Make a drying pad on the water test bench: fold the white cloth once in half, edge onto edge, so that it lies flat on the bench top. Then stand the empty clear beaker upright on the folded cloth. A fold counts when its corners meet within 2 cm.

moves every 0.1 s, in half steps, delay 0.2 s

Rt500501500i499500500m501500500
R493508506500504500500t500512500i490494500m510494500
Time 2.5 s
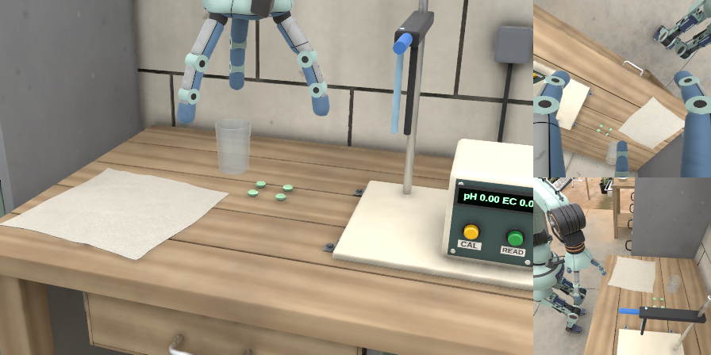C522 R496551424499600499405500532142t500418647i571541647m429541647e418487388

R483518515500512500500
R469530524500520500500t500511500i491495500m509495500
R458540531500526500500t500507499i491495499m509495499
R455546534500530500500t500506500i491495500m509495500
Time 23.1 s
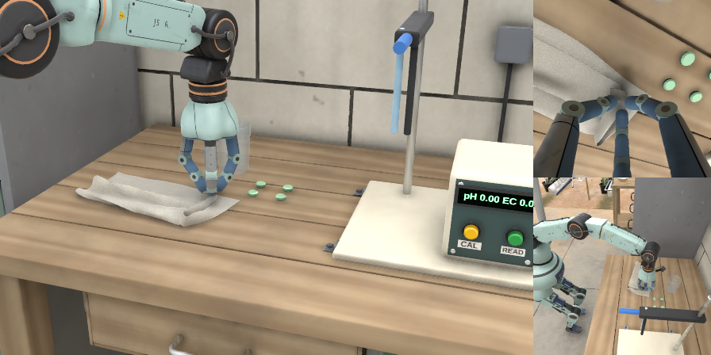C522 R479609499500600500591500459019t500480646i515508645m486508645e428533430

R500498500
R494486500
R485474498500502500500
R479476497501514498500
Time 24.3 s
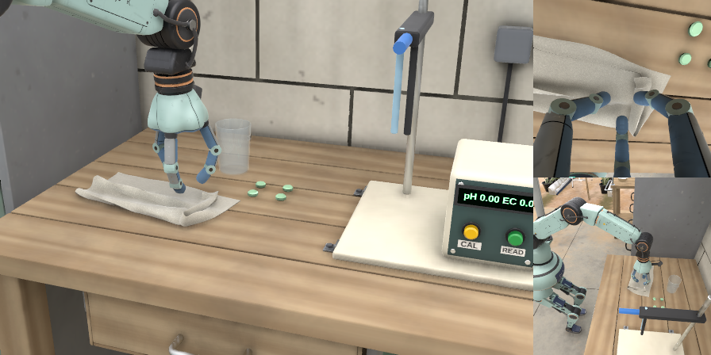C522 R468605497506600502573497431036t500474646i523513646m478513647e419517427

hold
R498500500
hold
hold
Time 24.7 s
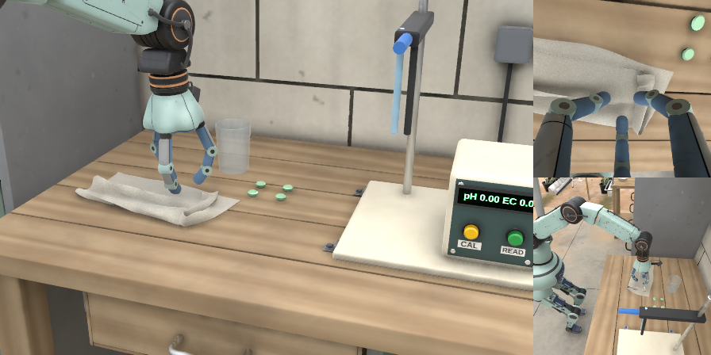C522 R467605497506600502571497430036t500474646i523513646m478513647e418517427

R498506509500514500500
R496512516500530500500
R492514518500536502500
R492512518500536502500
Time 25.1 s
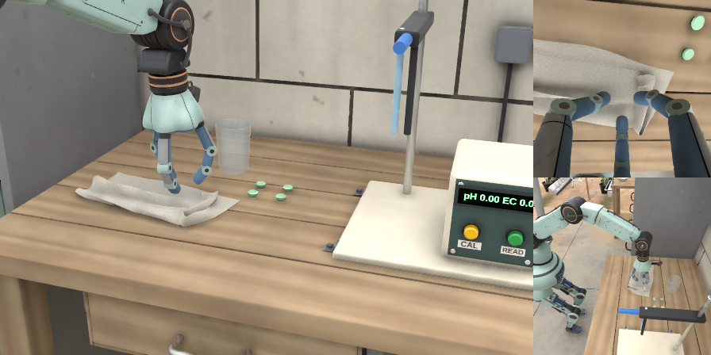C522 R467606498506600502568497427036t500474646i523513646m478513647e418517427

R495514514500536500500
R497516511500534500500
R497520511500520500500
R496524507500508500500
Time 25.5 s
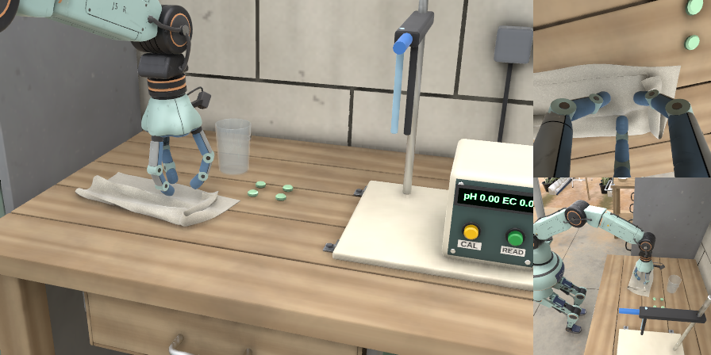C522 R465609502506600500546497411036t500474646i523513646m478513647e418522430

R497516505
hold
hold
hold
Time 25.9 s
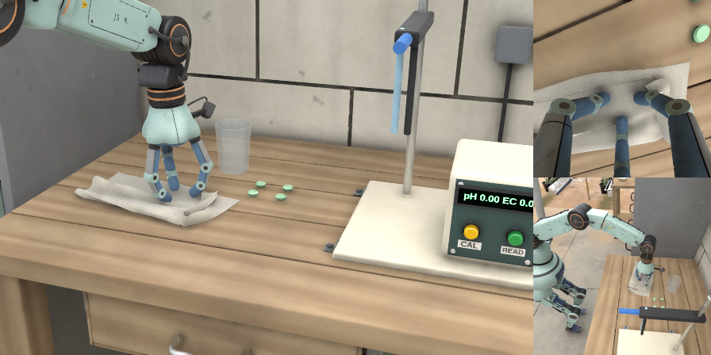C522 R465613503506600499537497407036t500474646i523513646m478513647e419525432

Ri511506501
Ri515509503
Ri515509503
Ri515509502
Ri515509500
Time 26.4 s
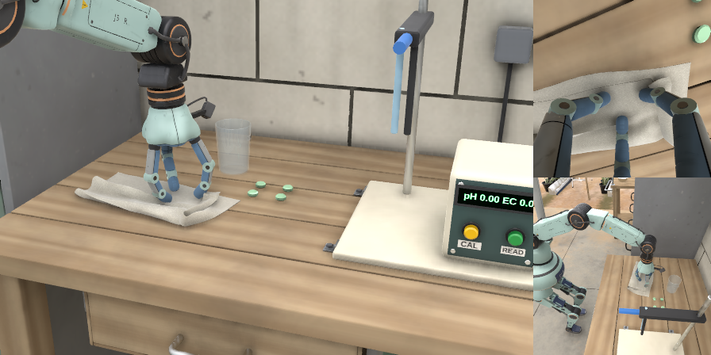C522 R465613503506600499537497407044t500474646i533519648m478513647e419525432

Ri516509499
Ri516509498
Ri516509497
Ri516509496
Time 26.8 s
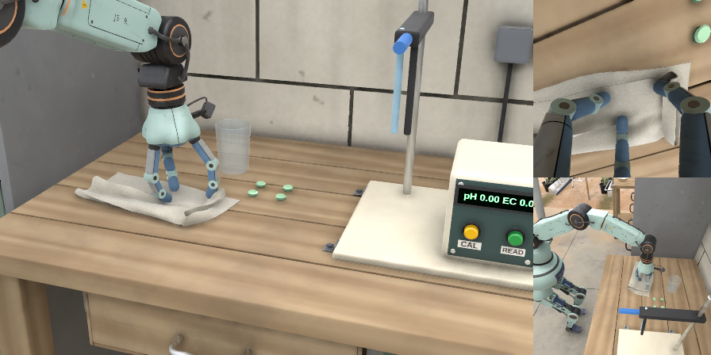C522 R465613503506600499537497407057t500474646i550529649m478513647e419525432

Ri512507497
Ri509505498
Ri507504498
Ri506504498
